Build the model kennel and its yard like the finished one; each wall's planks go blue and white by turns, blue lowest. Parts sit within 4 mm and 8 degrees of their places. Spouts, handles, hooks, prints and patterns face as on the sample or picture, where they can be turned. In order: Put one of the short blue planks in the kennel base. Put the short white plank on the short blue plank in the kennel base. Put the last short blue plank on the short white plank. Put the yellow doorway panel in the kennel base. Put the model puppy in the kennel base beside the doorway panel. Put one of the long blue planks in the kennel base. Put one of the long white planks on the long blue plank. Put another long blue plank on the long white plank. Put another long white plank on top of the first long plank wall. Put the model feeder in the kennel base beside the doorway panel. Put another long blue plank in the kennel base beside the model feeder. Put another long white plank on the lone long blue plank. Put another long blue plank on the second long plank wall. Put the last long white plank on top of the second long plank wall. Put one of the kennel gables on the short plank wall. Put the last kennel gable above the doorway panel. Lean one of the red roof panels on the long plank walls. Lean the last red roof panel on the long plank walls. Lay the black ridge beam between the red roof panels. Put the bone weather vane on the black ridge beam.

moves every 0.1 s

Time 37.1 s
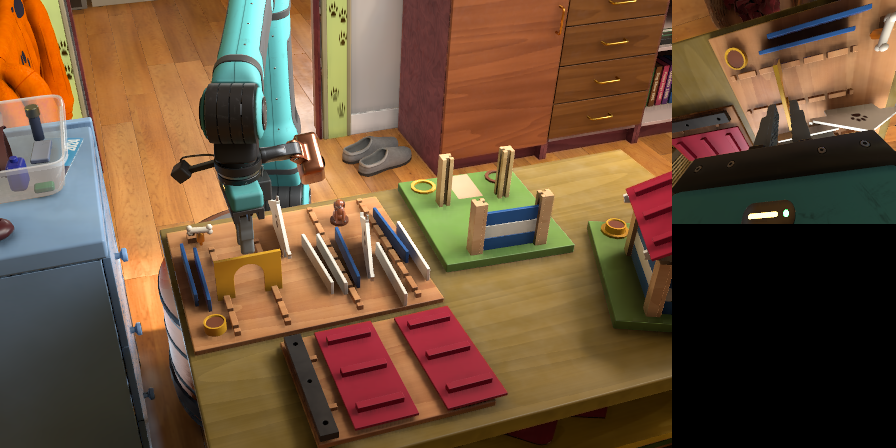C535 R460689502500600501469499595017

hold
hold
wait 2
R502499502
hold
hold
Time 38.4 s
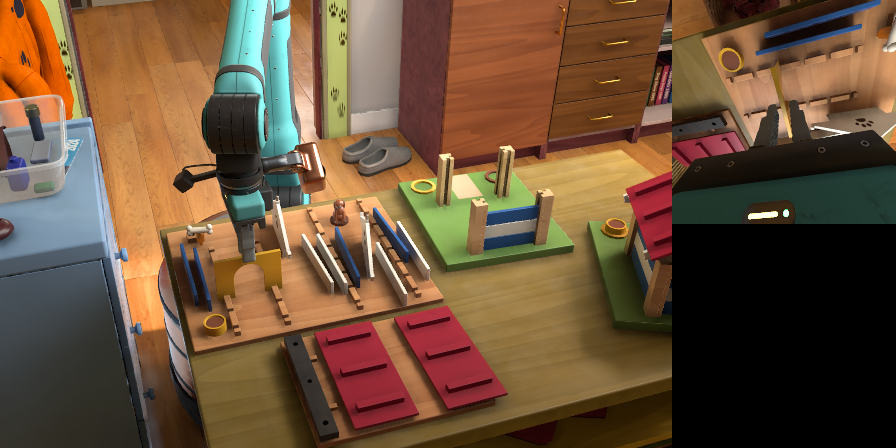C535 R460693502500600501469499595017

R501520501
R501513501
R500506501
hold
hold
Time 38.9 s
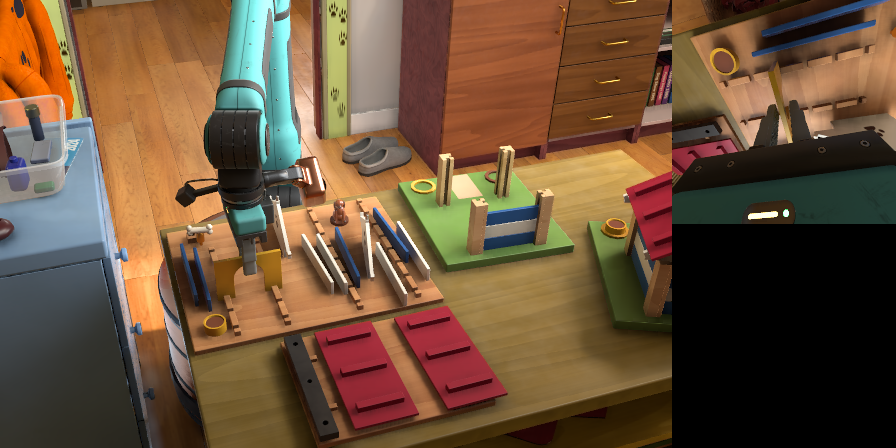C535 R460700502500600500469499595017

R500499501499500500483
hold
hold
R500499501500500500500
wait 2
R501490502
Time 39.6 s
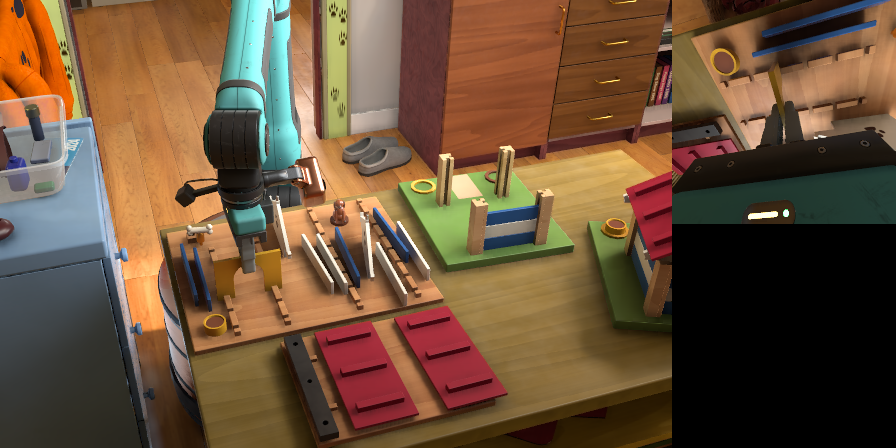C535 R460700502500600500469500595005

R503480503
R512467509
R523459516
R535457524500501500500
R543460530
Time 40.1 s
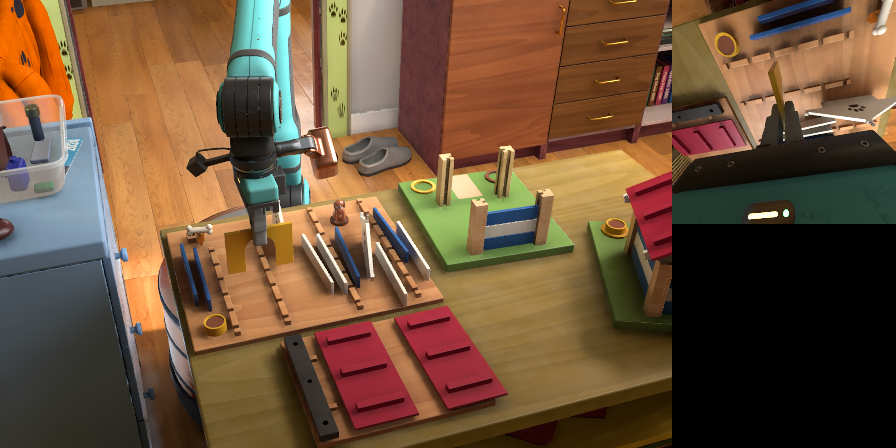C535 R465689505500600500469500595005

R548466533
R551470535500501500500
R553474536
R554477537500501499500
R554480537
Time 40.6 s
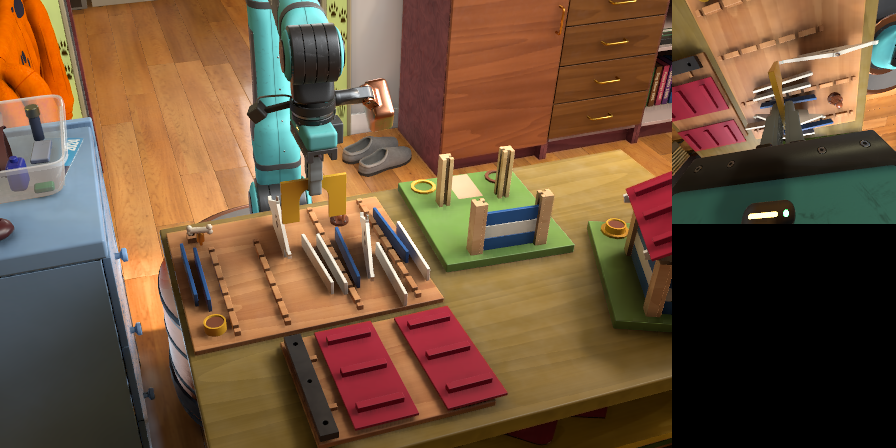C535 R489674522499600500471500596005

R554481537500501499500
R555483537
R555484538501501499500
R555486538501501499500
R555488538
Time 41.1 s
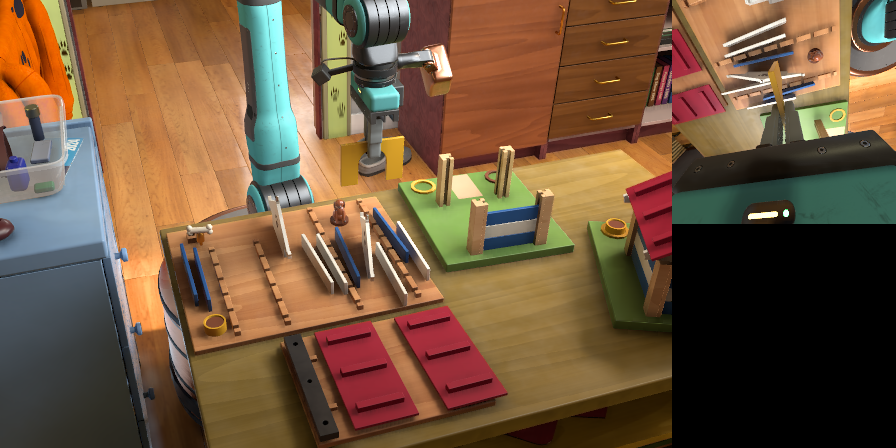C535 R513666539499600500472500596005

R556490538500501499500
R557491538
R557492538500501499500
R557494538501501499500
R556498538501501499500
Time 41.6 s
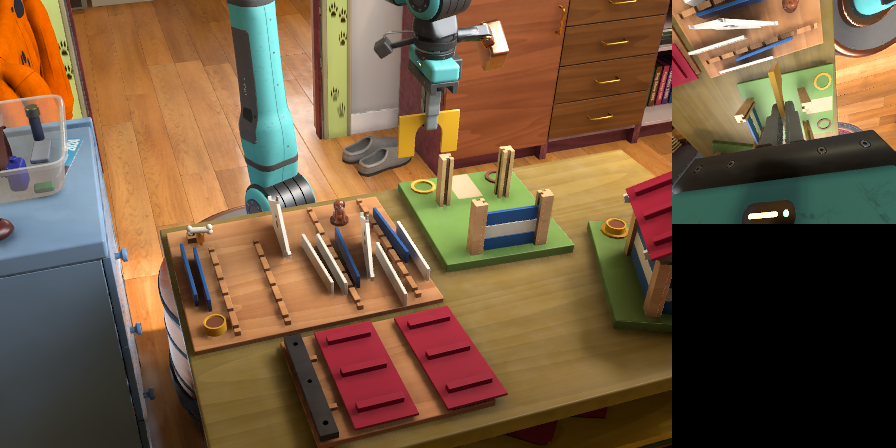C535 R538662556499600499474500596005

R555502538501501499500
R551507535
R544512530
R531515521500501499500
R517515512
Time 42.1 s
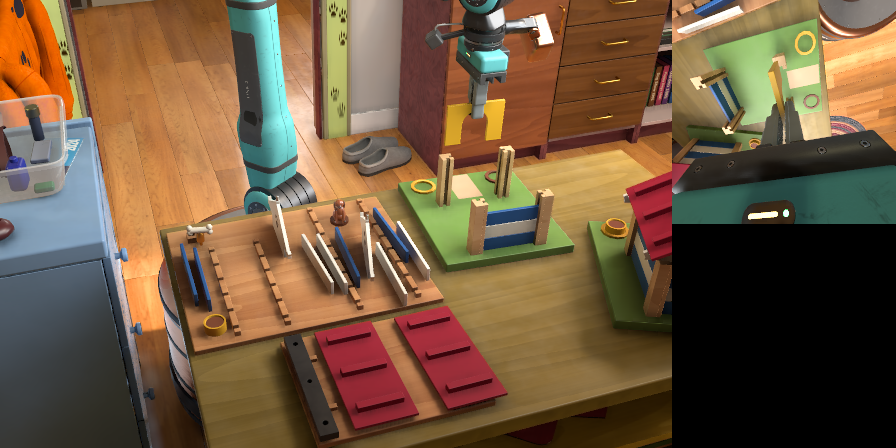C535 R559666570499600500475500597005

R507510505
hold
R500501500
hold
hold
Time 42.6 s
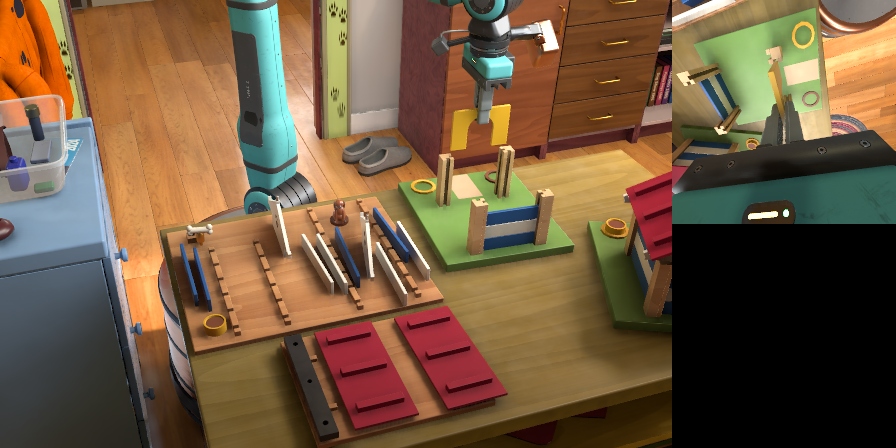C535 R561669571500600500475500597005

R499499501
hold
R498499501
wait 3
R499502500
R499506499
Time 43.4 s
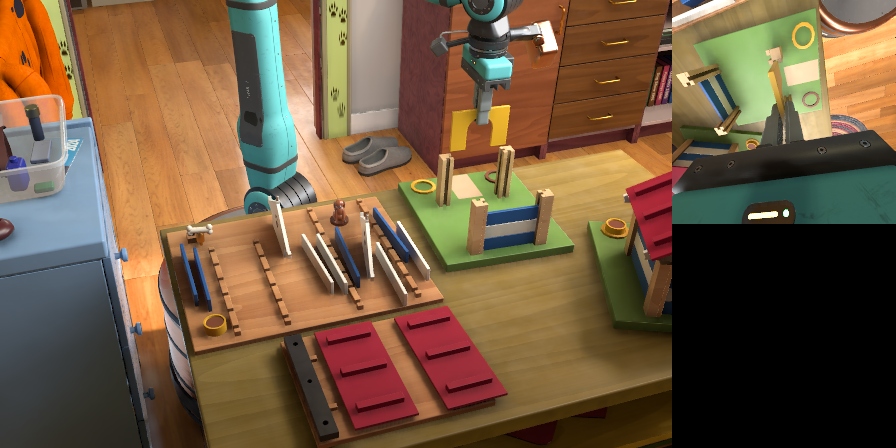C535 R560670571500600500475500597005

R499509499
R499512500
R499520501
R499530501
R499538501
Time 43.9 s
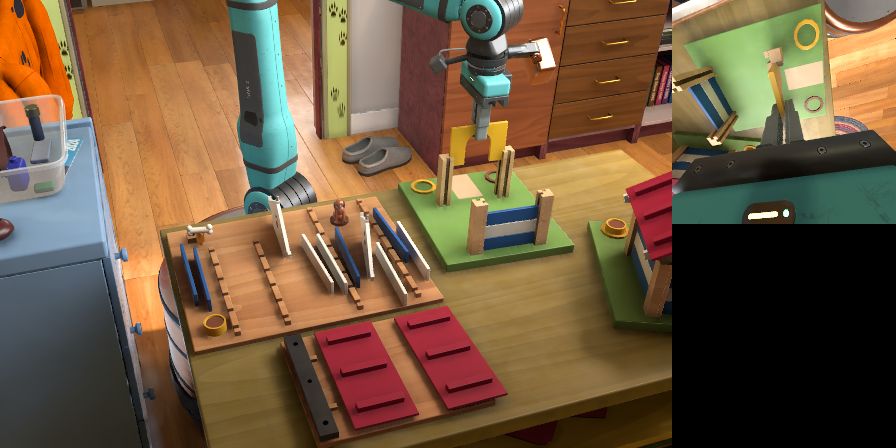C535 R560679571500600500475500597005

R499543501
R499543501
R499539501
R499529501
R499518501500500500511
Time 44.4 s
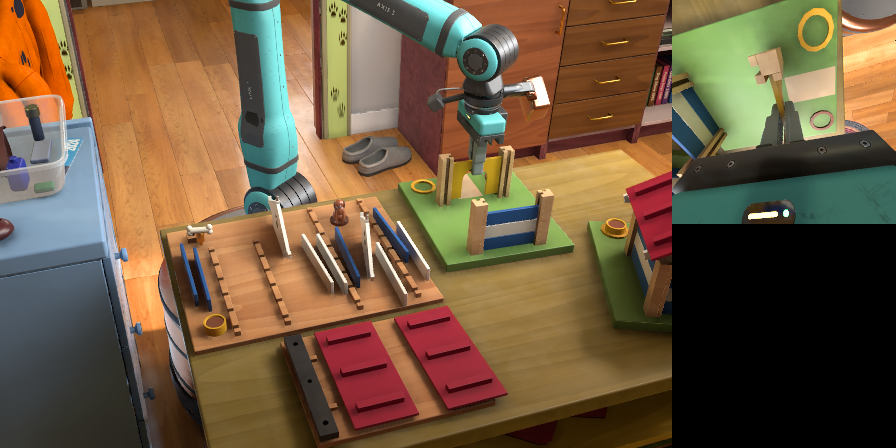C535 R561696571500600500475500597007

hold
hold
hold
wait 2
R499490500500499500500
R497480500500498500500
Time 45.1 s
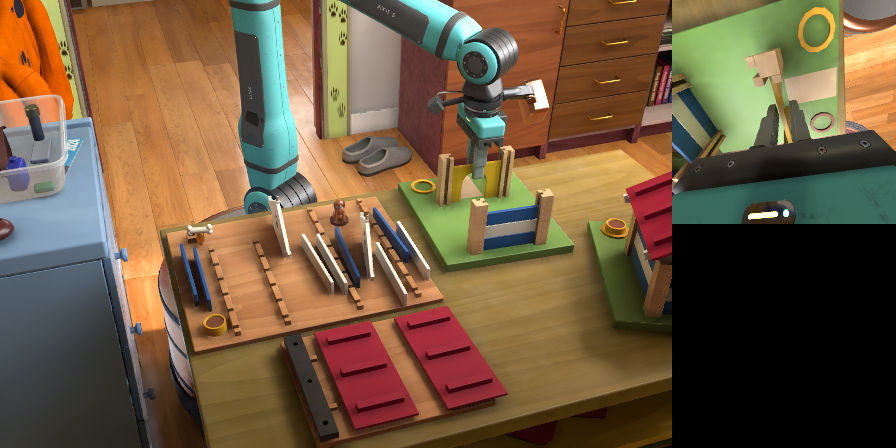C535 R560696571500600500475500597016

R491463499500495500500
R483453497500491500524
R474452495500485500500
R467461493500480500500
R462473492500477500500
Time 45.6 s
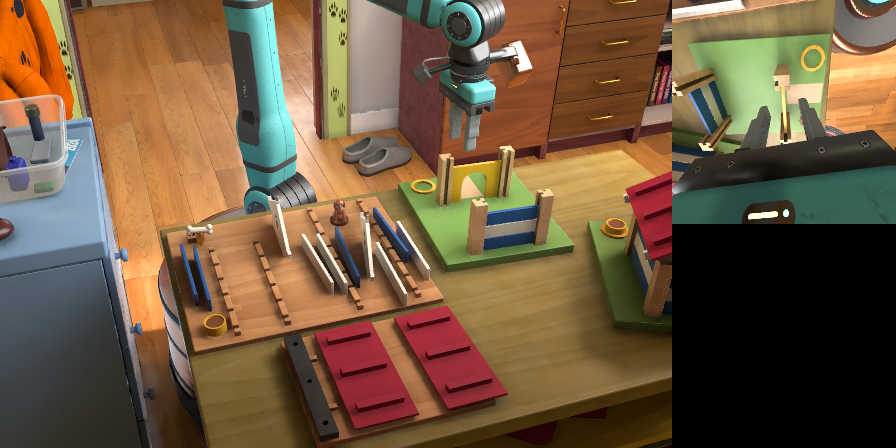C535 R551678569500600500456500590040

R461482491500476500500
R461490491500476500500
R462495492500477501500
R462499492500477501500
R462502492500477501500
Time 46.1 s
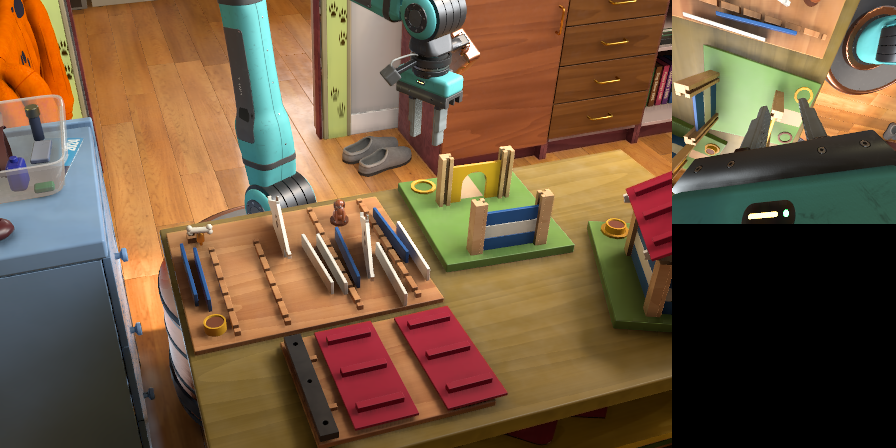C535 R536675565500600500429500570040

R462505492500477500500
R462507492499477500500
R461510492499477501500
R462512492499476501500
R462515492500476501500
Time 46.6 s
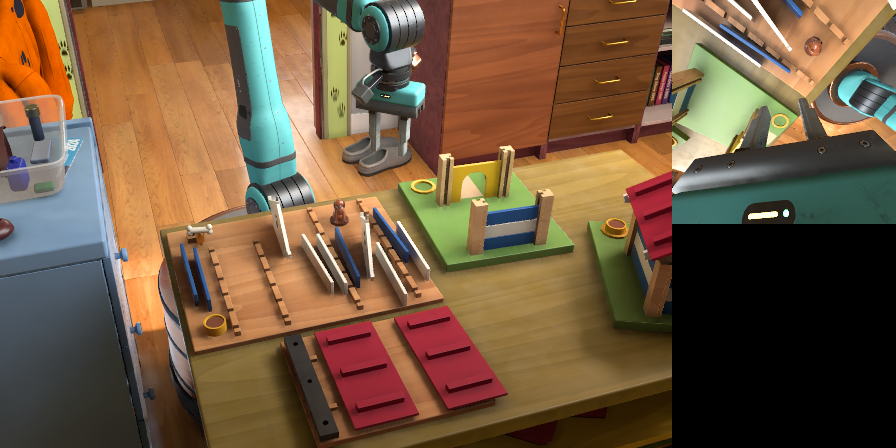C535 R517679560500600500407500536040

R462516492500477501500
R462520492500477501500
R462523492500477501500
R465528492499478501500
R469530493499481501500
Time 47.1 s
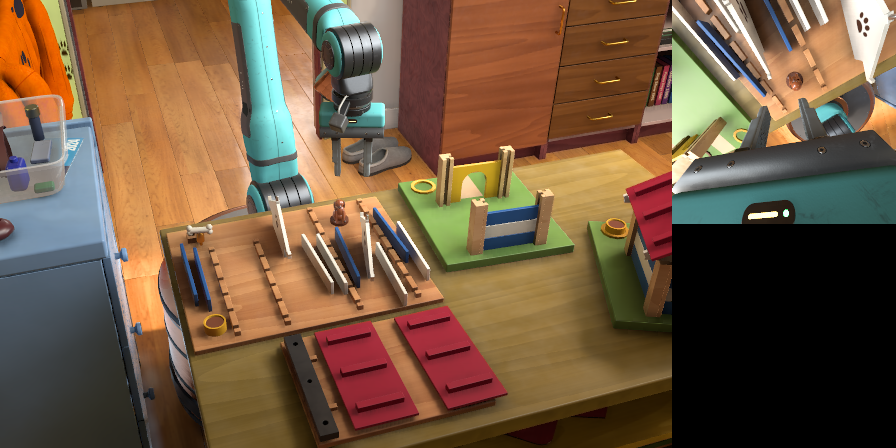C535 R501689556500600500400500501040

R478528496499487501500
R486522498500493500500
R494512499500497500500
hold
hold
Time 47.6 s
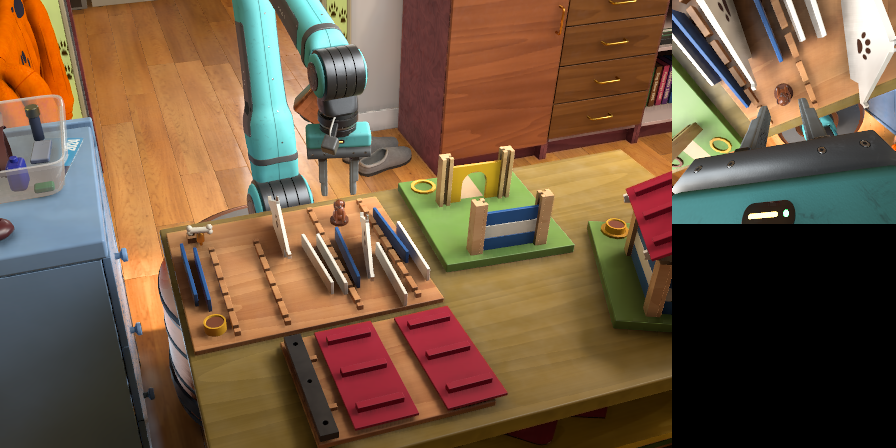C535 R496697555500600500400500492040

R500499501
hold
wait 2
R500506501
R500513501
R500521501
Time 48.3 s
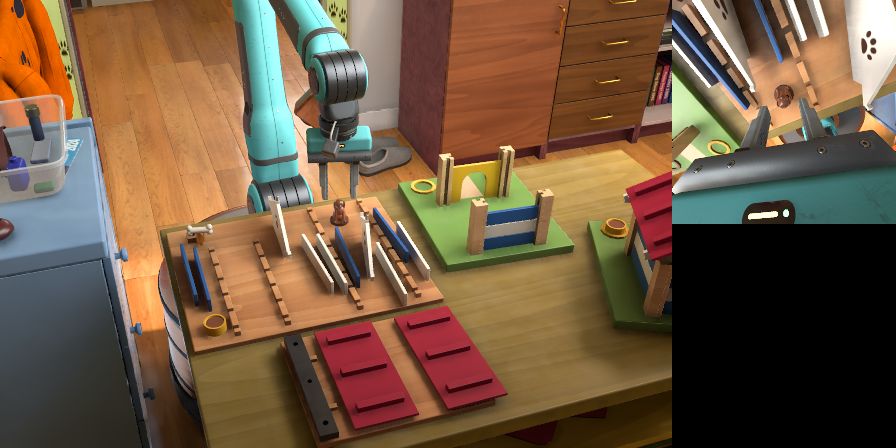C535 R497700555500600500400500492040

R500524501
R499521501
R499515501
hold
R500502501
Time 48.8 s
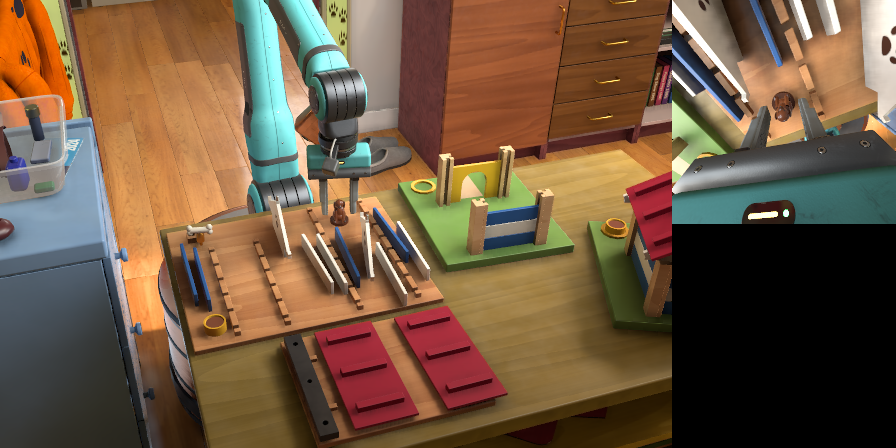C535 R496707555500600500400500492040

hold
R500499501500499500460
hold
hold
hold
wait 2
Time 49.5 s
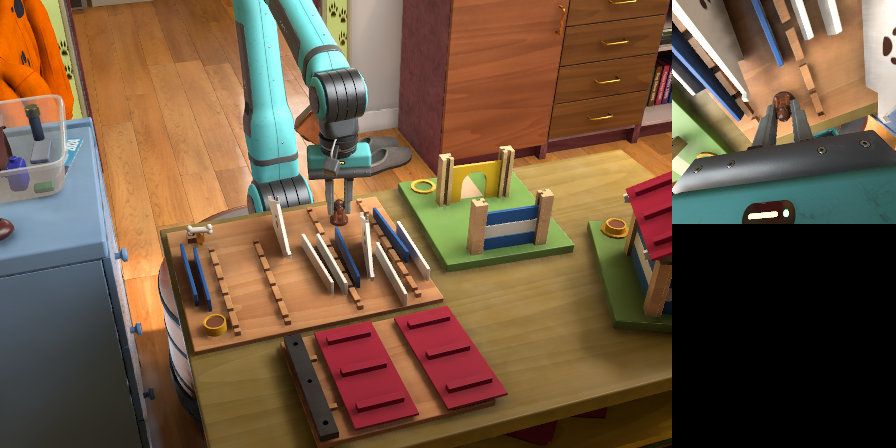C535 R497707555500600500400500491020

R500491501
R501481501500501500500
R504465503500505500500
R509454505500511500500
R518448509499520500500
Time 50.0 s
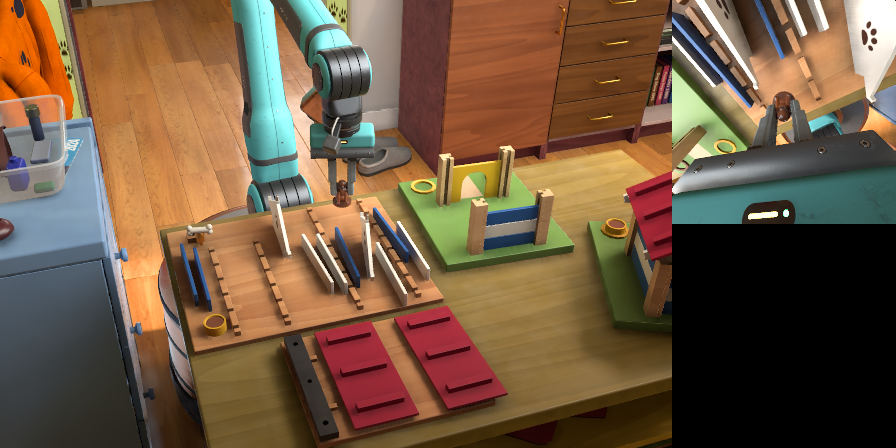C535 R499695556500600500400500499020

R526450512499529500500
R532458515500534500500
R534466516500537499500
R535474516500537499500
R535479517500538499500
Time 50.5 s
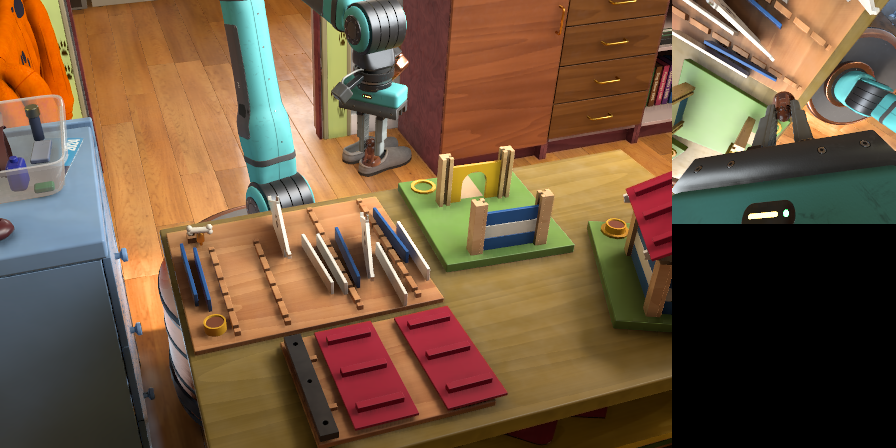C535 R513678562499600499414500551020

R535484516500538499500
R535488516501538499500
R535490516500537499500
R535492517500537499500
R535494517500537499500
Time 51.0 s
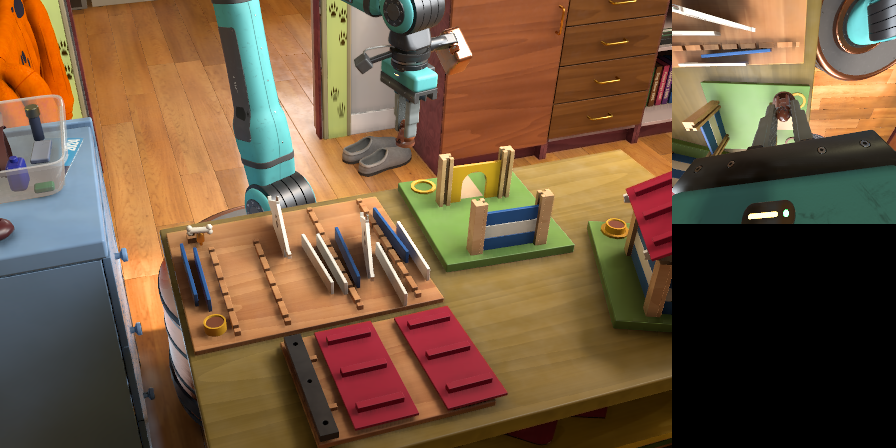C535 R528673570499600500456500590020

R535496516500538499500
R535499516500538499500
R535501517500538499500
R535502517500537499500
R535503516500537499500
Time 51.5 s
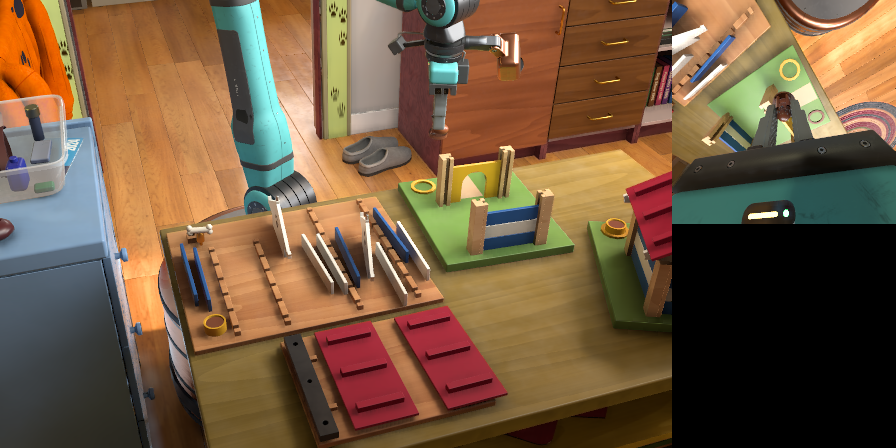C535 R544673577499600500513500599020

R534505516500538500500
R534508516500538500500
R534511516500538499500
R534513516500537499500
R534516517500537499500
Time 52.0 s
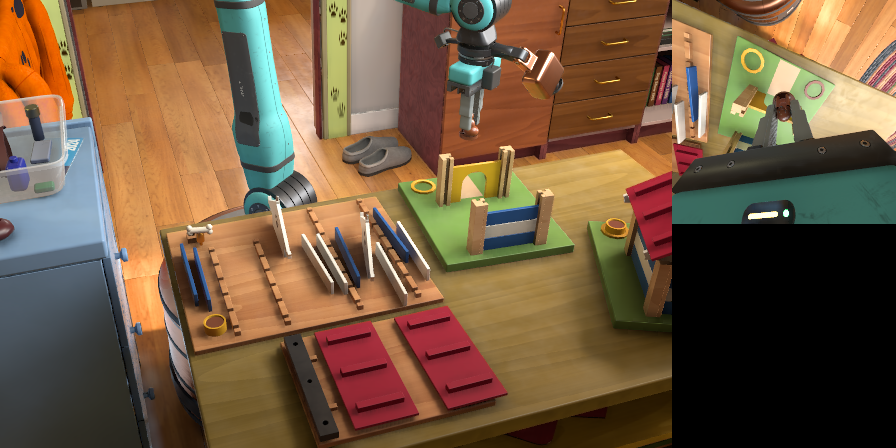C535 R559678584500600500566500575020

R534521516500537500500
R534529516500537500500
R532536515500536500500
R526540513500529499500
R518540509500521499500
